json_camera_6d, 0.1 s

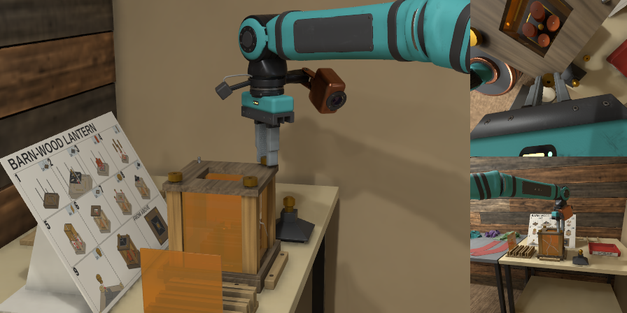R 61 1 1272, 1 97 24, -51 -20 84, 23. Camera 518, -2 -97 -24
{"arm": {"position": [0.061, 0.001, 1.272], "rotation": [-0.861, 0.135, -0.491, -0.509, -0.200, 0.838], "gripper": 0.023}}

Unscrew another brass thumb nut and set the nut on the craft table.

{"arm": {"position": [0.061, 0.001, 1.272], "rotation": [-0.397, 0.227, -0.889, -0.918, -0.080, 0.390], "gripper": 0.013}}
